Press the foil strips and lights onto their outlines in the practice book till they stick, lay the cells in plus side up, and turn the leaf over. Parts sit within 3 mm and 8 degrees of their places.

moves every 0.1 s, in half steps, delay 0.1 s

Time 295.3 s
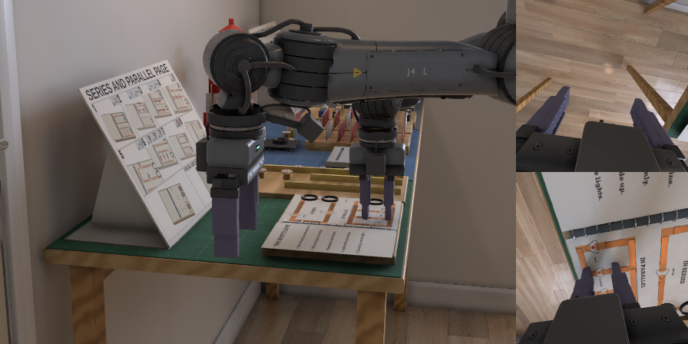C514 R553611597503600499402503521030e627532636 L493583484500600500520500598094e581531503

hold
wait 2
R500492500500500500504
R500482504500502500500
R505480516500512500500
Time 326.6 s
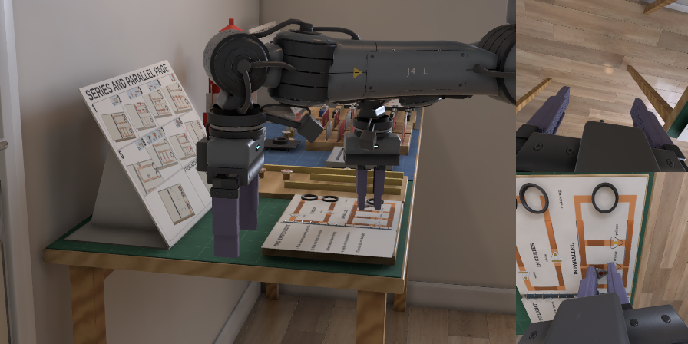C514 R550607596500600500600500493018e630531616 L493583484500600500520500598094e581531503

R511512466500514500500
R505514486500506500500
R502514496
R500510500
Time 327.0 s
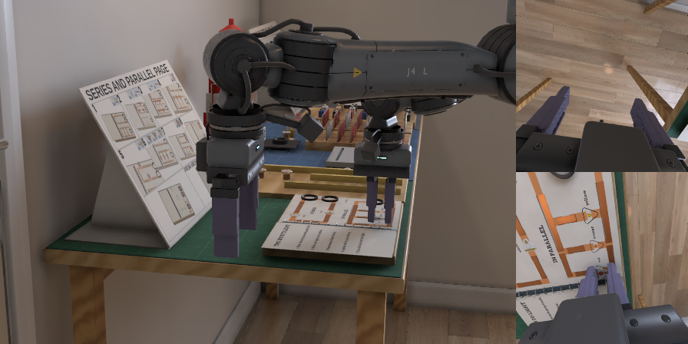C514 R553610587500600500598500479018e630530610 L493583484500600500520500598094e581531503

hold
R500500500
hold
R500500500500500500506
hold
R498500500
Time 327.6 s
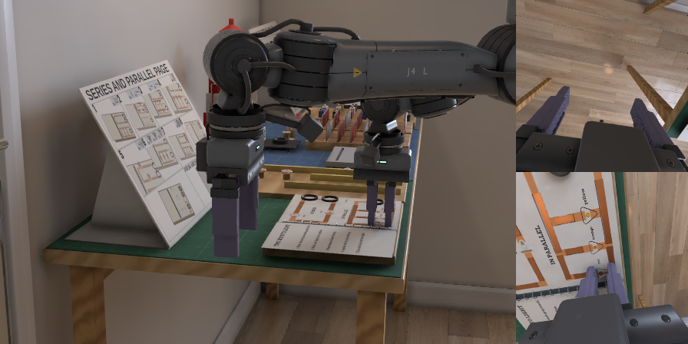C514 R553611587500600500598500479018e630530609 L493583484500600500520500598094e581531503

hold
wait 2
R500498500
R500496500
R502496500
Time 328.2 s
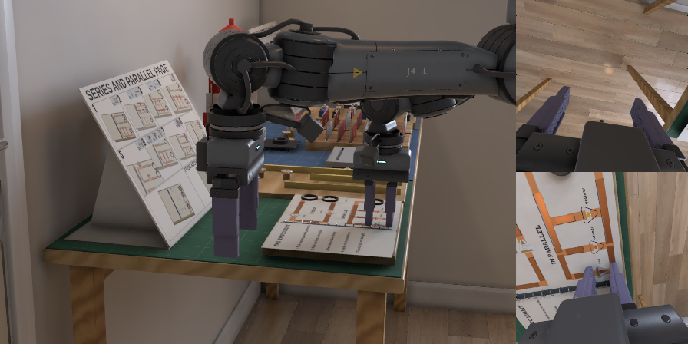C514 R553611587500600500598500479024e630530609 L493583484500600500520500598094e581531503

R512496496500500496500
R522496495498500494500
R520498495498500496500
R516502495500500496500
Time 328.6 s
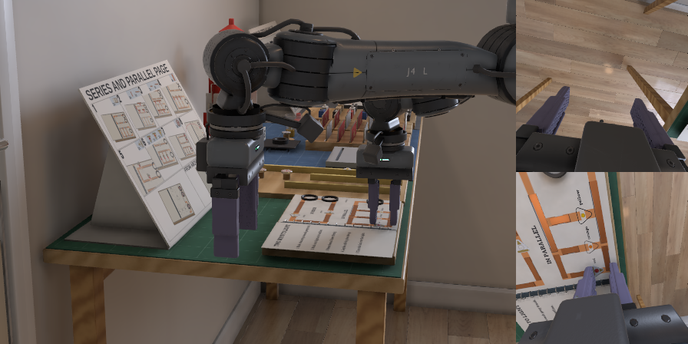C514 R555610586502600500598498479024e630530610 L493583484500600500520500598094e581531503

R508504498
R502504500
R502506500
R502506500
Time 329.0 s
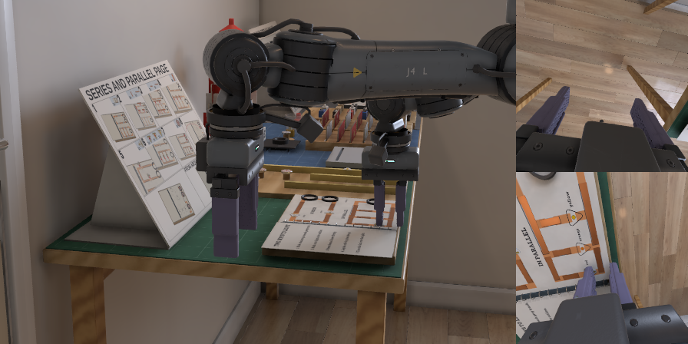C514 R557611586503600500598497479024e631530610 L493583484500600500520500598094e581531503

hold
R500502500
hold
hold
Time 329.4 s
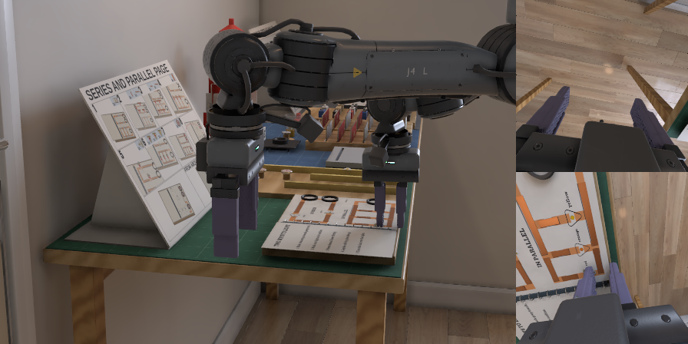C514 R557611586503600500598497479024e631530610 L493583484500600500520500598094e581531503

hold
R500500500
hold
hold
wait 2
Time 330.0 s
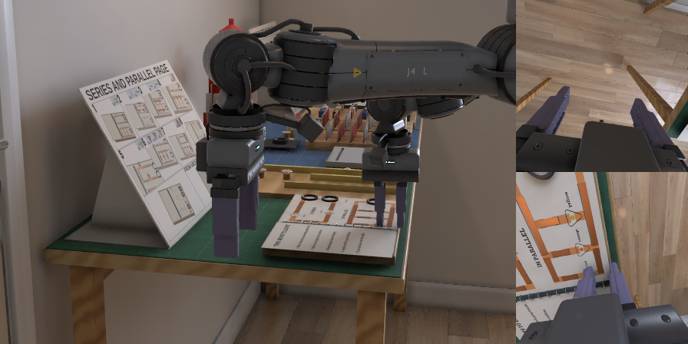C514 R557611586503600500598497479024e631530610 L493583484500600500520500598094e581531503

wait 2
R500492500500500500504
R500482502
R499482516500494500500
R501486534500484500500
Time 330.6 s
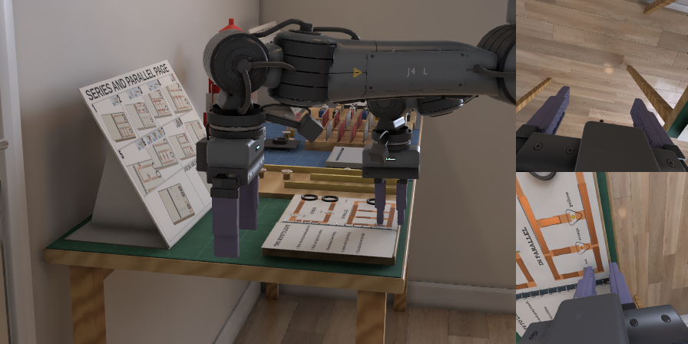C514 R557609586503600500598497479024e631531611 L493583484500600500520500598094e581531503

R504488562500470500500
R507492588500458500500
R506494598500452500500
R506494596498452502500
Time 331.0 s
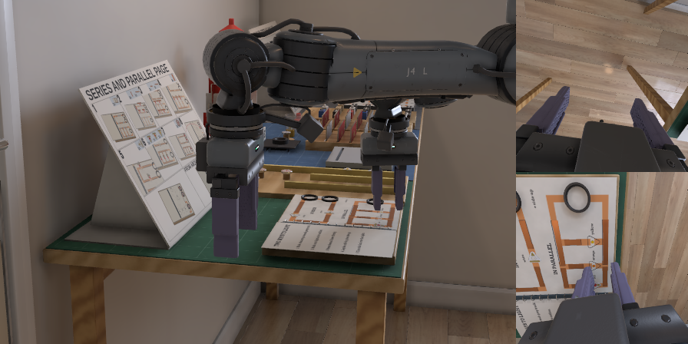C514 R558606599503600500600497501028e635531621 L493583484500600500520500598094e581531503

R504496596498452502500
R506498596500452500500
R504498598500454502500
R504498598500454502500
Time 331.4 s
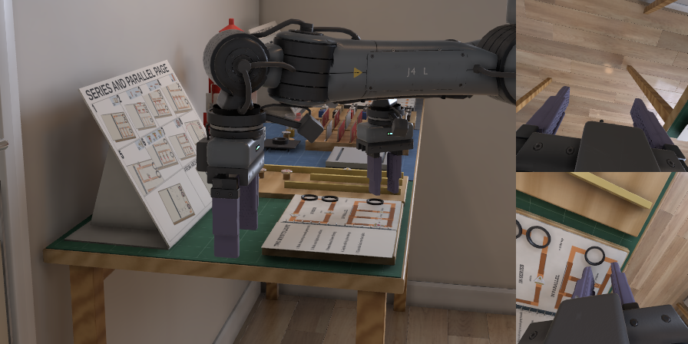C514 R559605620502600500593498538028e643530624 L493583484500600500520500598094e581531503

R506500594500452500500
R506500596500452502500
R506502596500454502500
R506504596500454500500
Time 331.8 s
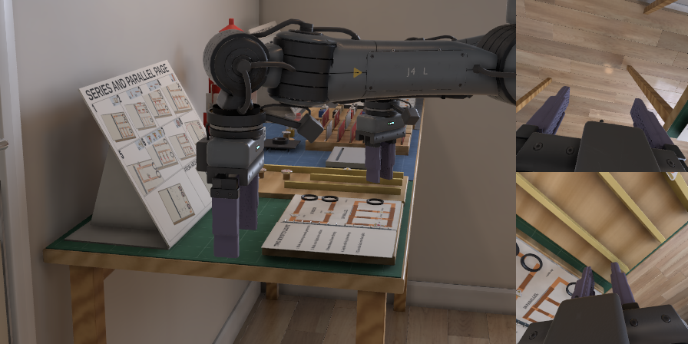C514 R560605642501600500573499568028e644529620 L493583484500600500520500598094e581531503

R504504598500452500500
R504504596500452502500
R505506588500456502500
R505508580500462500500
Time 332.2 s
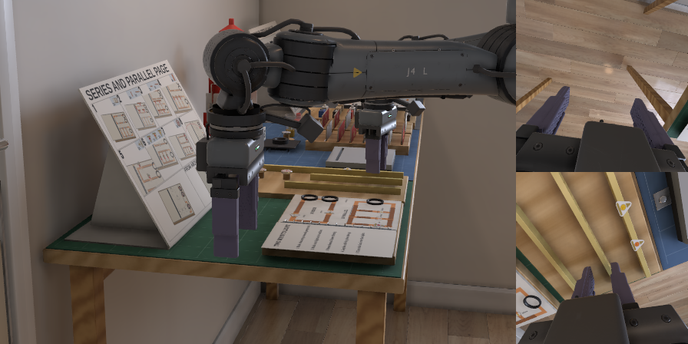C514 R561606664500600500543500590028e637531619 L493583484500600500520500598094e581531503

R502510560500472500500
R501512536500482500500
R501516516
R502516506
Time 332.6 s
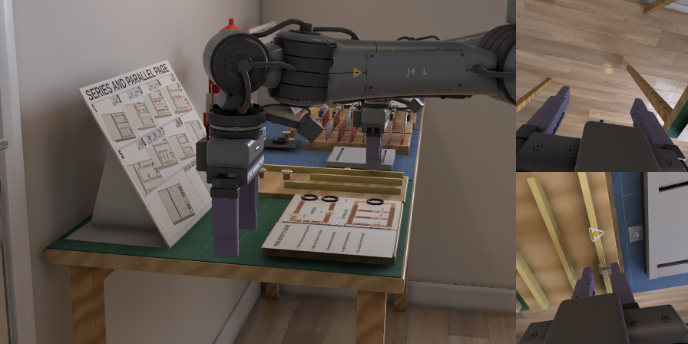C514 R562608677500600499522501598028e631532623 L493583484500600500520500598094e581531503

hold
hold
hold
R500500500500500500488
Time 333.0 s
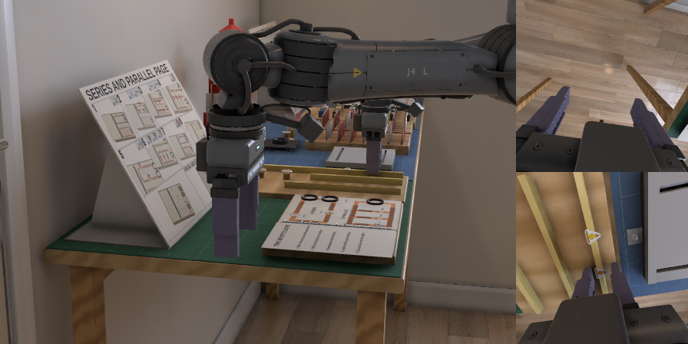C514 R562610678500600500521500598028e631532624 L493583484500600500520500598094e581531503

R500502498
hold
hold
R498498500
R498492500
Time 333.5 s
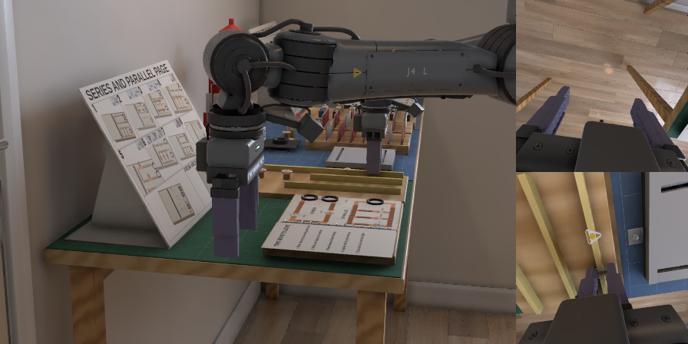C514 R562611678500600500521500598018e631532624 L493583484500600500520500598094e581531503

R500484498
R501482484500508500500
R497484466500518500500
R492488438500534500500
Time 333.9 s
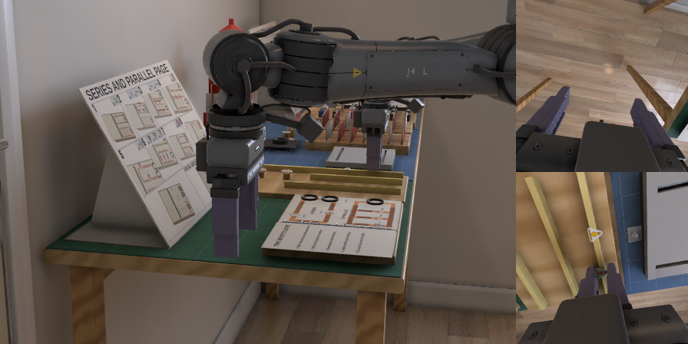C514 R562608676500600500524500597018e632532623 L493583484500600500520500598094e581531503

R491492416500548500500
R492494404500554500500
R492496402500554500500
R490496404500554500500
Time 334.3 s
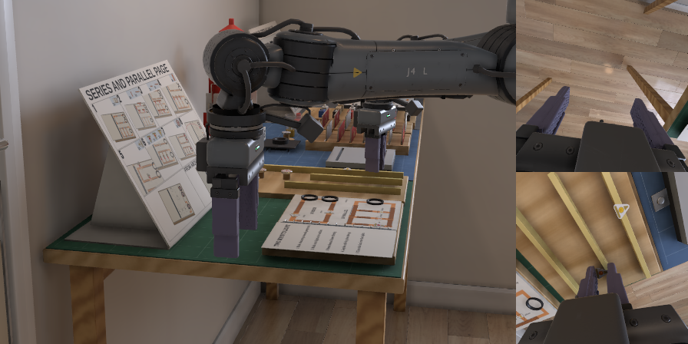C514 R560606659500600500554500584018e639530618 L493583484500600500520500598094e581531503

R490498404500554500500
R492500404500554500500
R492500404500552500500
R490502404498552500500
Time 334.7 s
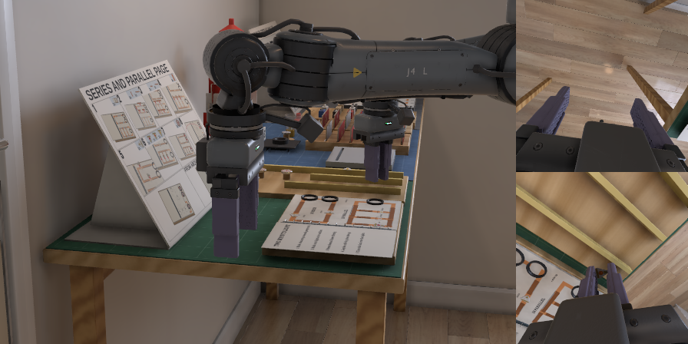C514 R558605637500600501584500555018e644529620 L493583484500600500520500598094e581531503

R490504404498554500500
R490506402500554500500
R492506404500552500500
R492508410500550500500
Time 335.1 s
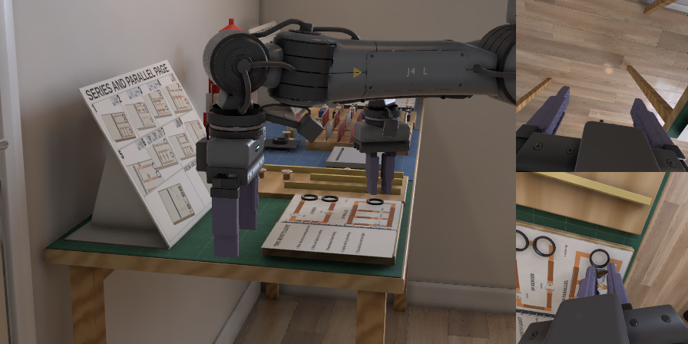C514 R556606616500600500599500516018e640530621 L493583484500600500520500598094e581531503

R491510418500546500500e469502467
R492512442500532500500
R497514466498520500500
R499514484
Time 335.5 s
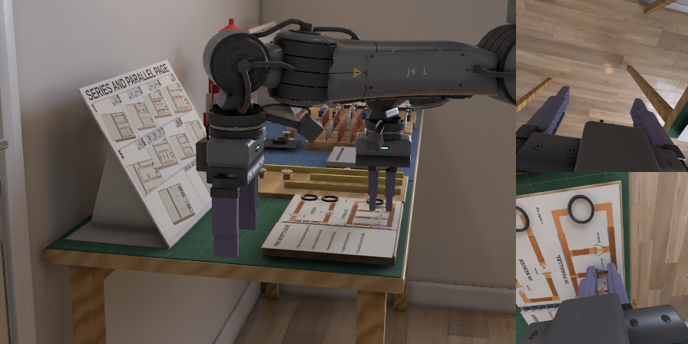C514 R555608598500600501599500483018e634531614 L493583484500600500520500598094e581531503

R500514494
R500508500
hold
hold
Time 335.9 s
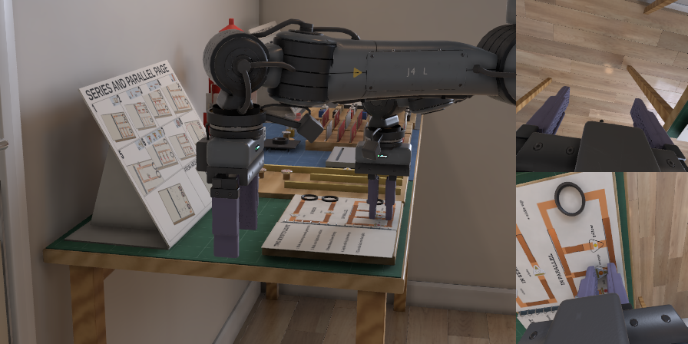C514 R555611596500600500598500479018e634530610 L493583484500600500520500598094e581531503

hold
R500500502500500500506
hold
hold
hold
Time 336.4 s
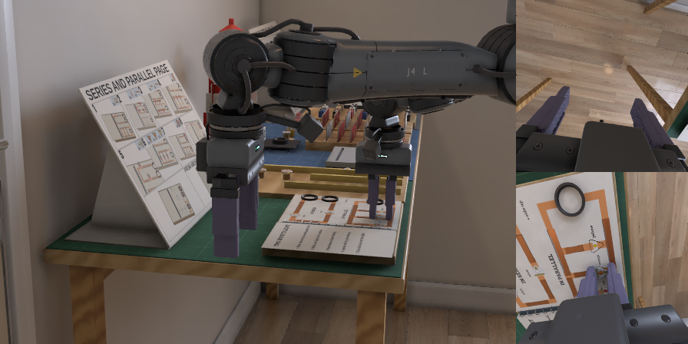C514 R555611596500600500598500479018e634530610 L493583484500600500520500598094e581531503

R498500500
hold
hold
R500498500
R506496500500500498500
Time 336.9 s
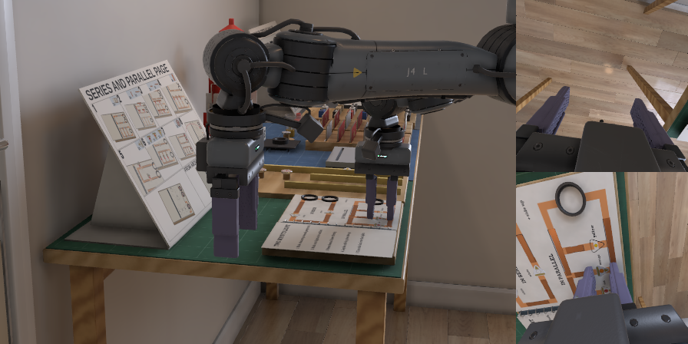C514 R554611596500600500598500479024e634530610 L493583484500600500520500598094e581531503

R518496497500500496500
R522498495500500496500
R520500497500500496500
R512502498
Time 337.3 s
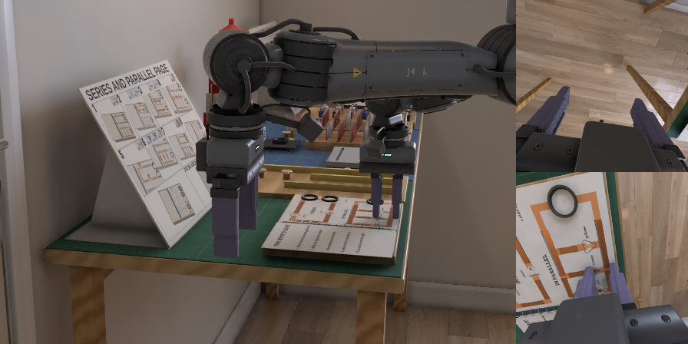C514 R558610596502600500598498479024e635530611 L493583484500600500520500598094e581531503

R506504498
R502506498
R502506500
hold
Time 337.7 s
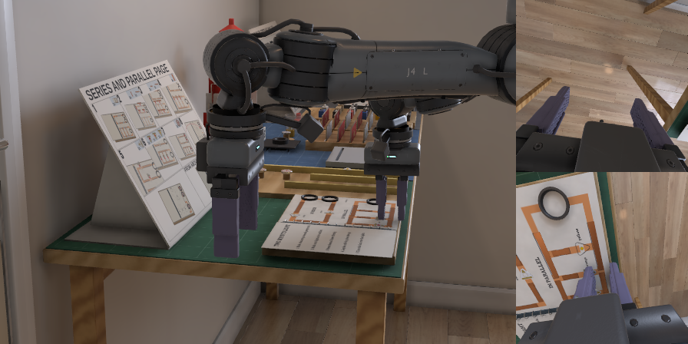C514 R559611595503600500598497479024e636530611 L493583484500600500520500598094e581531503

hold
hold
hold
R502502500500500498500
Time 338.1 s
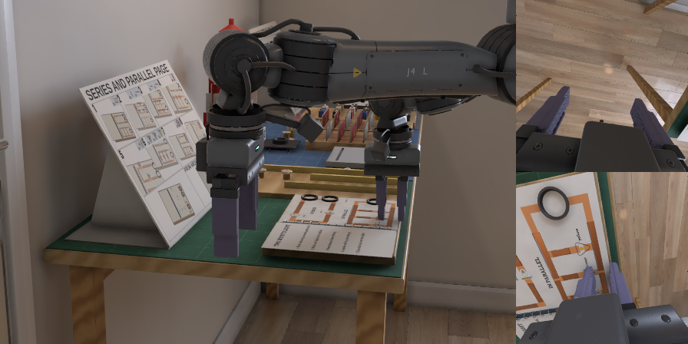C514 R559611595503600500598497479024e636530611 L493583484500600500520500598094e581531503

hold
R500502500
hold
hold
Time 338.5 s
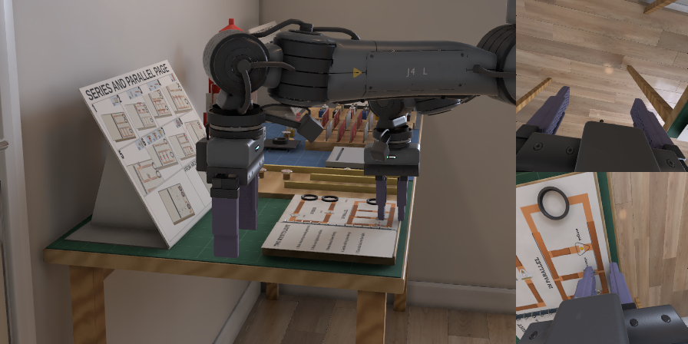C514 R559611595503600500598497479024e635530611 L493583484500600500520500598094e581531503

hold
hold
hold
hold
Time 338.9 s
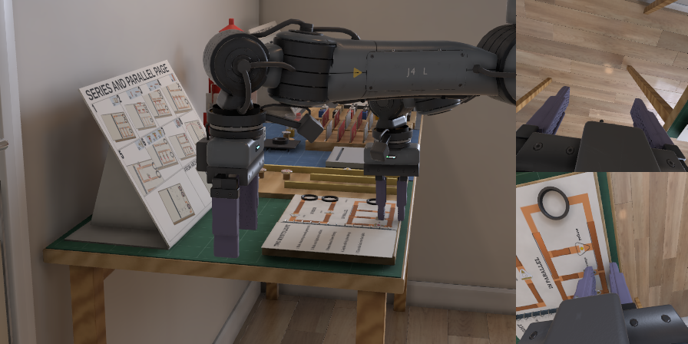C514 R559611595503600500598497479024e635530611 L493583484500600500520500598094e581531503

R500492500500500500504
R500484502500498500500
R497482516500492500500
R495484536500482500500
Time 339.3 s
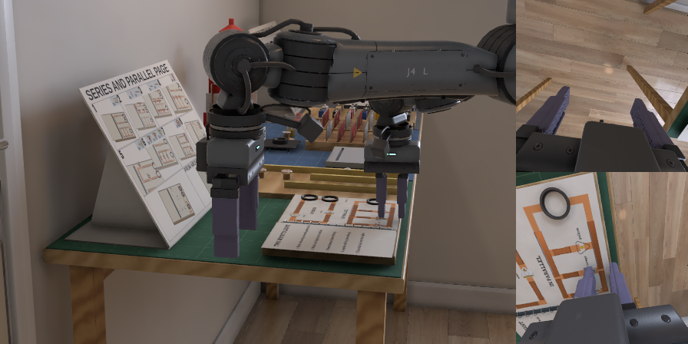C514 R559609595503600500598497479024e635530613 L493583484500600500520500598094e581531503

R491488568500466500500
R488490592500452500500
R488492602498446502500
R488494604498446502500
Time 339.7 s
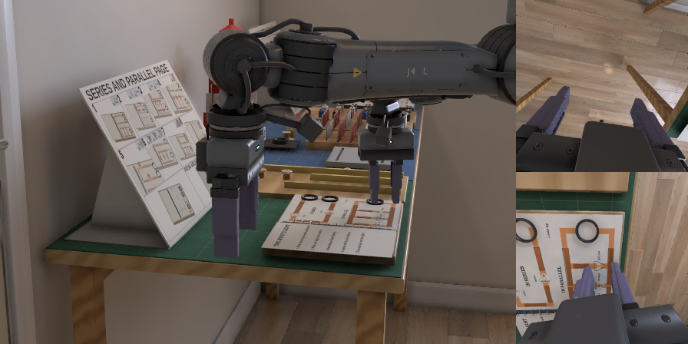C514 R557606609503600501600497504028e637531622 L493583484500600500520500598094e581531503

R490496602500446500500
R488496602500446502500
R486498602500448502500
R488500602500448502500
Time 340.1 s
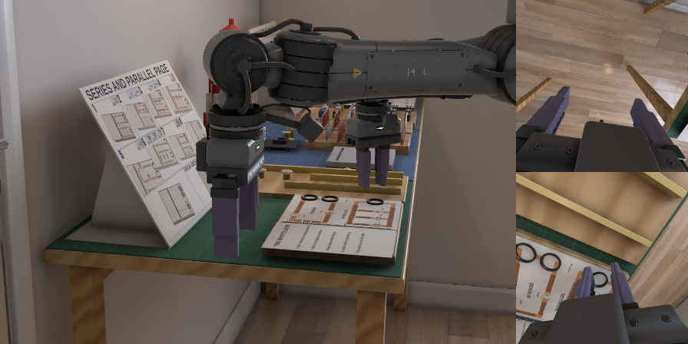C514 R555605632502600501589498545028e640531623 L493583484500600500520500598094e581531503

R486500602500446502500
R486502602500446500500
R488504600500446500500
R488504600500448502500
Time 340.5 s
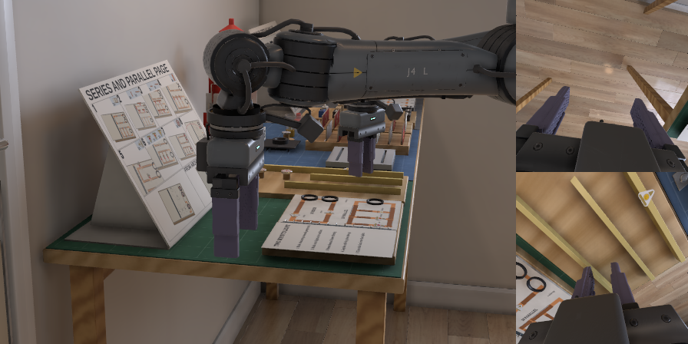C514 R552605655501600501564499577028e634532622 L493583484500600500520500598094e581531503

R488506596500450502500
R489508586500454500500
R491510564500468500500
R496514538500482500500
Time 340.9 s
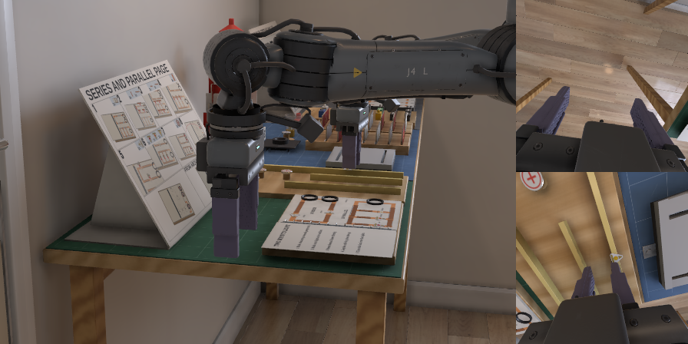C514 R549607676500600500530500595028e624533628 L493583484500600500520500598094e582531503

R499516516500492500500
R500516504
hold
R500504498500500500500
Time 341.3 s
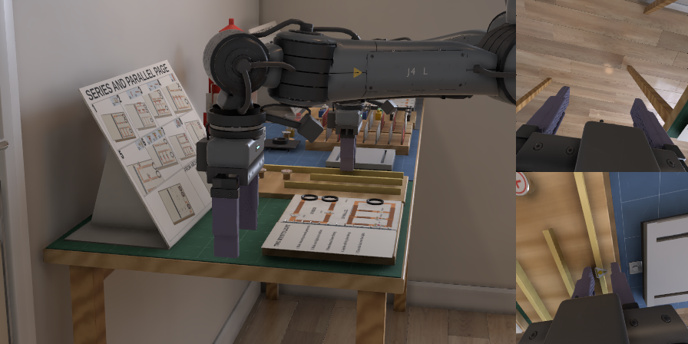C514 R549610681500600500521500598028e621532631 L493583484500600500520500598094e582531503

R500500500
hold
R500500500500500500488
hold
hold
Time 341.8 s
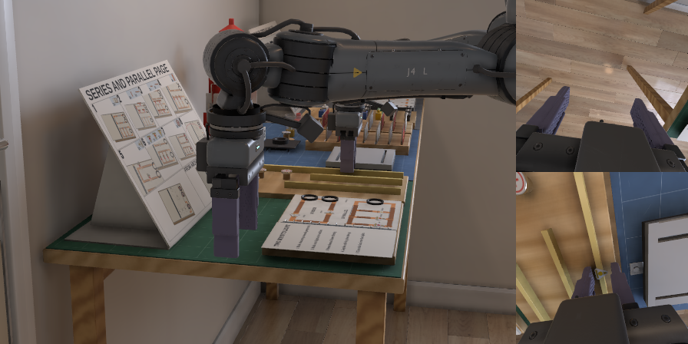C514 R549611681500600500521500598028e621532631 L493583484500600500520500598094e581531503

hold
R500498500
R500490500
R500484498500502500500
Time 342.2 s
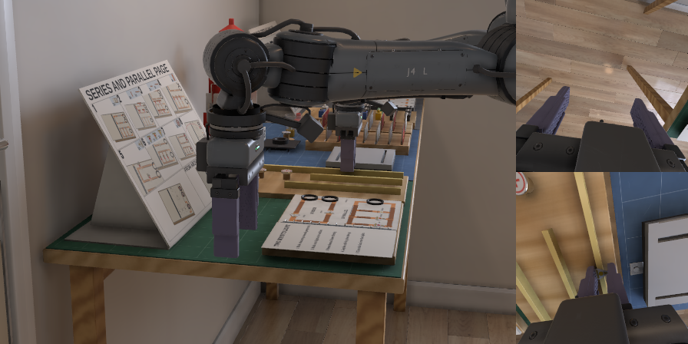C514 R549610681500600500521500598018e621532631 L493583484500600500520500598094e581531503

R503482484500510500500
R503484464500522500500
R507488432500538500500
R510492408500554500500
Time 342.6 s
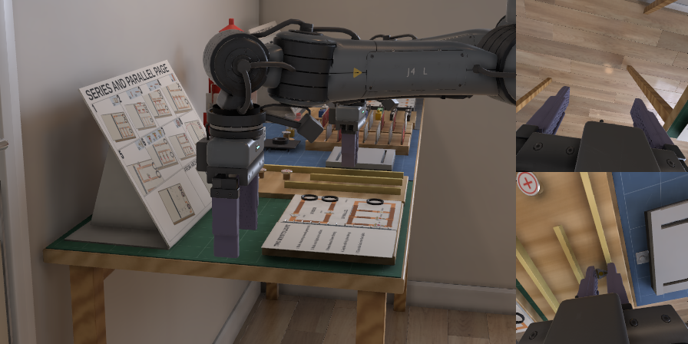C514 R549606675500600500533500594018e623533628 L493583484500600500520500598094e581531503

R512496398500562500500
R512496398500562500500
R512498398500562500500
R510500398500562500500
